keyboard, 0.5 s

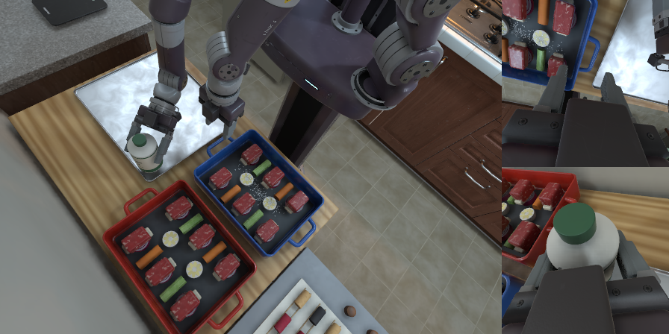R -195 676 334, -30 47 -83, -94 1 35, 76. L 6 565 370, -1 100 0, -76 -1 65, 50. Base. Camera 774, 14 90 42, 99 -15 0

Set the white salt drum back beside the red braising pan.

R> a80 f8 s74 e18 x10 L> d104 r14 s41 e8
